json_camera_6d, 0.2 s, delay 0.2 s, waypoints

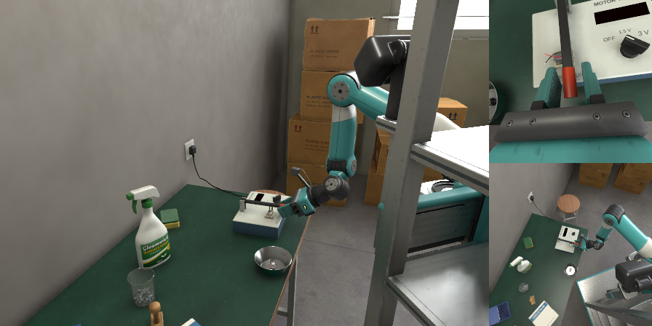R 132 152 1148, -80 40 45, 30 -38 88, 32. Camera 1355, -1 -92 -39
{"arm": {"position": [0.132, 0.152, 1.148], "rotation": [-0.520, -0.835, -0.180, 0.301, -0.376, 0.877], "gripper": 0.032}}

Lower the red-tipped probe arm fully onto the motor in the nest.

{"arm": {"position": [0.134, 0.145, 1.145], "rotation": [-0.521, -0.835, -0.180, 0.300, -0.376, 0.877], "gripper": 0.037}}
